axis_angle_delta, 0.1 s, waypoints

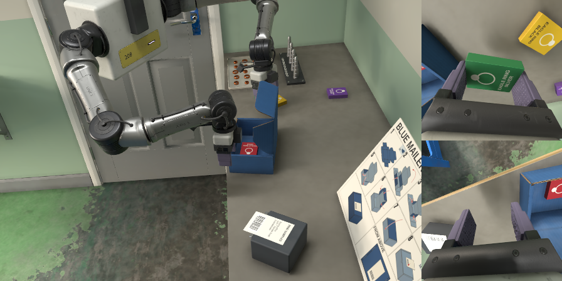R 597 -194 960, 0 0 -100, -43 90 0, 59. L 493 209 932, 11 -2 -99, 16 99 0, 72. Base. Camera 1242 -997 1776, -53 61 -59, 80 59 -11

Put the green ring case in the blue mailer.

right position: -0.1 0.0 -0.1
left position: -3.5 -6.2 -0.1; rotation: -0.03 0.02 1.00 13.4; gripper: 6.4
base: 0.0 0.0 0.0
